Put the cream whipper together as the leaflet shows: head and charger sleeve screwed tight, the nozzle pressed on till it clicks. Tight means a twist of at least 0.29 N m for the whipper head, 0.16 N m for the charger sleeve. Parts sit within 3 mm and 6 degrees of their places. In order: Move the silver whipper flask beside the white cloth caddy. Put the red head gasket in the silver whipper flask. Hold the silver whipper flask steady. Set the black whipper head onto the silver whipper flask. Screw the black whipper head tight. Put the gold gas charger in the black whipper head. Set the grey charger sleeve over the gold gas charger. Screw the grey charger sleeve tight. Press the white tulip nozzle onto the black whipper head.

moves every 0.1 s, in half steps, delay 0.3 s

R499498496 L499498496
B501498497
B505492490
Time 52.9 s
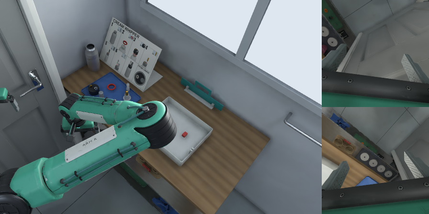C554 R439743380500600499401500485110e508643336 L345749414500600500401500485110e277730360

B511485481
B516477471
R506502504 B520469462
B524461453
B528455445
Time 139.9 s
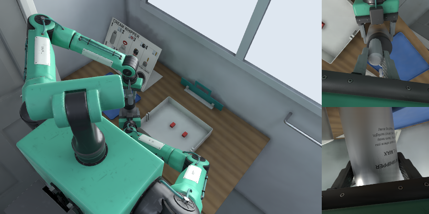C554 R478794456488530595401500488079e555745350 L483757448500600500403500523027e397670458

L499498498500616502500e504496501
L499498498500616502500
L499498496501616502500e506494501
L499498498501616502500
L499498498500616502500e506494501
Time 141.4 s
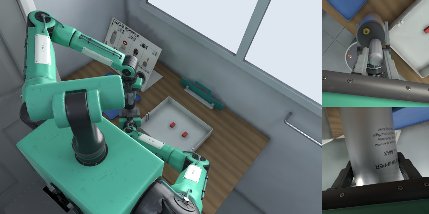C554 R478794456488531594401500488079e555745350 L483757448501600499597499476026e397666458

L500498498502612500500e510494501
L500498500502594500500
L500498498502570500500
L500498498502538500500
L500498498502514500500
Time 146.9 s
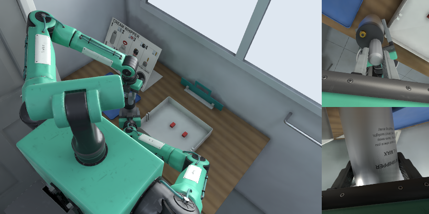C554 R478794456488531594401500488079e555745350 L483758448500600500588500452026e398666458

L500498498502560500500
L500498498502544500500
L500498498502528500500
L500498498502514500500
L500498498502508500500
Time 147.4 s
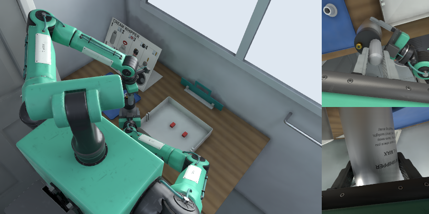C554 R478794456489531595401500488079e555745350 L483758448500600500534499406026e398665458

L500498498502508500500
L500498498500508500500
L500498498500508500500
hold
L500498498502504500500
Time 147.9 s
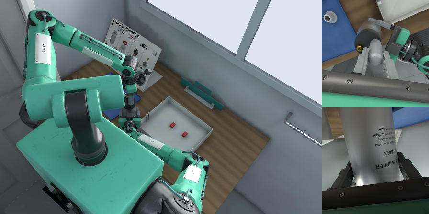C554 R478794456489531595401499488079e554745350 L483758448500600500523500403026e398665458

hold
hold
L500498498502502500518
hold
hold
L499496496
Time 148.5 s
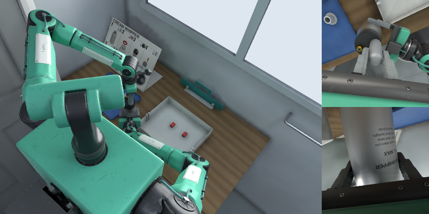C554 R478794456489531595401499488079e555745350 L483758448500600500521500402026e398665458

L499492496500500500500
L499476496500498500500
L500454498500494500500
L502420500500478500500e488464491
L500396508500458500500
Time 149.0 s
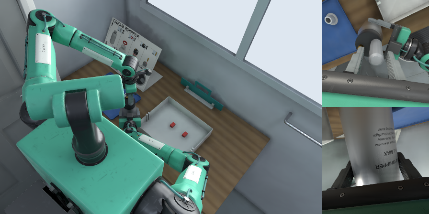C554 R478794456488530595401500488079e555745350 L483757448500600500520500402044e398665458

L493398535500442500500
L487424567500434500500
L486482589500430502500e490498498
L485540599500430502500e507514506
L486580597500430500500e520526511
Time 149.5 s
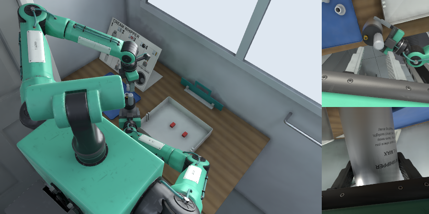C554 R478794455488530595401500488079e555745350 L482737452500600500546500411044e392657455

L485592591500430500500
L485598583502428500500
L487602577502430500500
L488606573502430500500
L488608571502430500500e551552517
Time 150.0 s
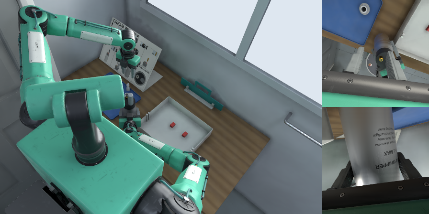C554 R478794455488531594401500488079e555745350 L479744474500600499587499451044e393661456

L489612569502430500500e556556516
L490612565502430500500e557562510
L489610561502432500500e558570506
L491602553504436501500e557570502
L493582537504450501500e549562500
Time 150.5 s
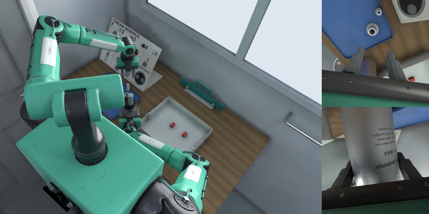C554 R478794455488531594401500488079e555745350 L476774497500600499598500519044e404674460

L497556522502466499500e537546499
L498528508502484499500
hold
L499500496502500500500
hold
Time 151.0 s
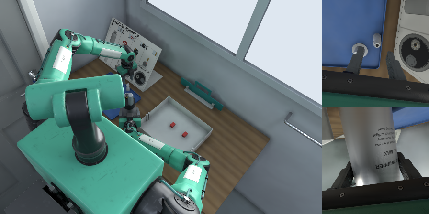C554 R478794455488531594401500488079e555745350 L474797510500600499578501563044e416689460

hold
L502518499
L502538499
L500556498
L500560498500500500500
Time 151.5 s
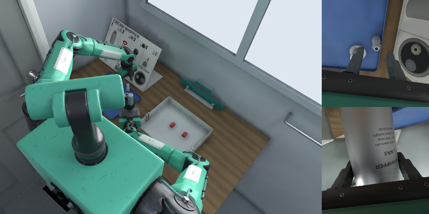C554 R478794455488531594401500488079e555745350 L474799510500600500575500566044e417689460

L501550496
L501532496
L499512498
L499502498
hold
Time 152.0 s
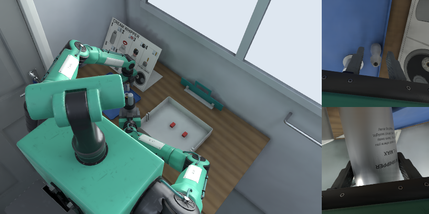C554 R478794455488531594401500488079e555745350 L475814511500600499575500566044e422700458

hold
L501496496500500500460
L501496496500500500460
L500496498500500500460
L500496498500500500477
L499494496
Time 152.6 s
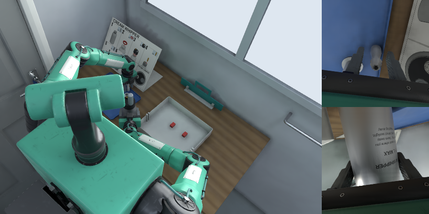C554 R478794455488531594401500488079e555745350 L474815511500600500575500566034e423702458

L499480496e505488505
L501460496
L502430490502502500500
L502408476
L502396451500506500500
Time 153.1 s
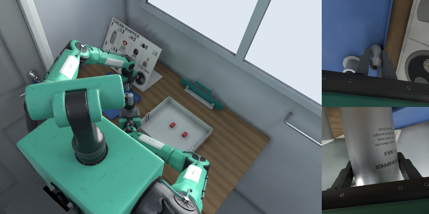C554 R478794455488531594401500488079e555745350 L474813511500600499575500566021e423700458

L504396429498508500500e434436500
L505398415498508500500e437446496
L508400409498508500500e442444492
L507404405500508502500
L508406401500508502500
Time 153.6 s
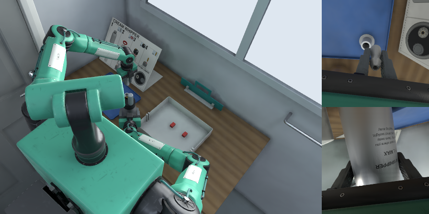C554 R478794456488531594401500488079e555745350 L475789500500600501578499563021e409683460

L507412399498508501500
L507414399498508500500
L506420401498508500500e476468490
L508428403498508501500e487468493
L507450421498506501500e495478497
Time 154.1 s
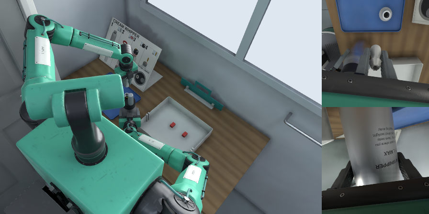C554 R478794456488531594401500488079e555745350 L476765475500600501582499557021e395670457

L506474444500504502500
L503490470
hold
hold
hold
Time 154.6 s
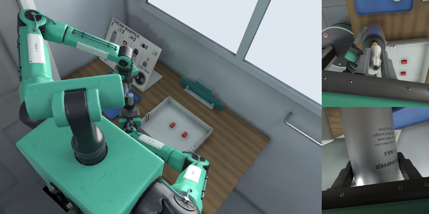C554 R478794456488531594401500488079e555745350 L477752457500600500585500553021e391664455

hold
L501516496
L503534495
L503546495
L501548496
L499538498
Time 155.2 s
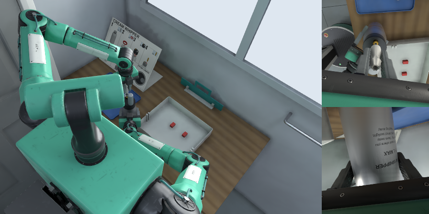C554 R478794456488531594401500488079e555745350 L478754455500600500585500552021e391664456

L499522498
L499510496
hold
hold
hold
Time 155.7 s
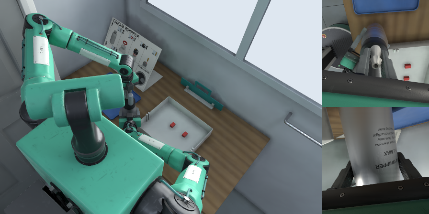C554 R478794456488531594401500488079e555745350 L478764455500600500585500552021e394669457

L499506498
L499512498e510500502
L499516498
L499518498
L499516498
L499512498500500500500
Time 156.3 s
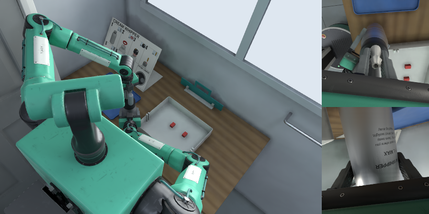C554 R478794456488531594401500488079e555745350 L478765455500600500585500552021e394669457

L499506498
L499500498
L499494498
L499490498
hold
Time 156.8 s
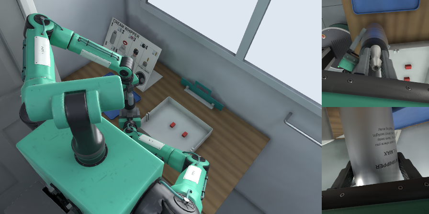C554 R478794456488531594401500488079e555745350 L478766455500600500585500552021e395669457

hold
hold
hold
L501498496
hold
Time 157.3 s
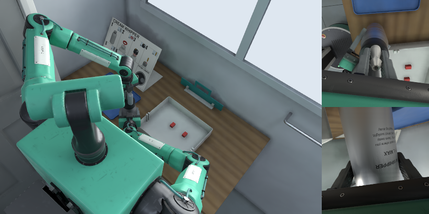C554 R478793456488531594401500487079e555745350 L478766455500600500585500552021e394669457

hold
hold
L501498496
hold
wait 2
R500496498500500500531 L499498498500500500530
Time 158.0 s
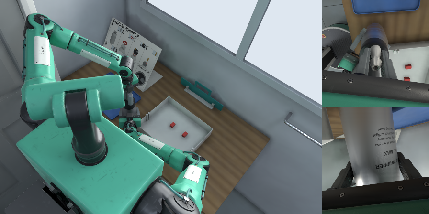C554 R478794456488531594401500488079e555745350 L478766455500600500585500552021e395669457

L499494498
L499490498
hold
hold
R501498490 L500490498
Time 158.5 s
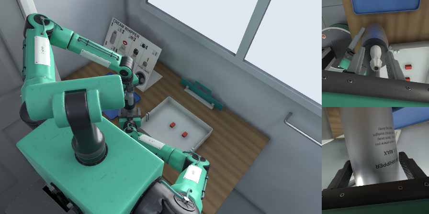C554 R478794456488531594401499488100e555745350 L478766455500600500585500552050e395669457

R503498480 L500476498
R506494460 L501452496
R506490442 L501430496
R507482430500500500500e538504472 L501414496e482468489
R508476426e541498475 L501408496e484464490
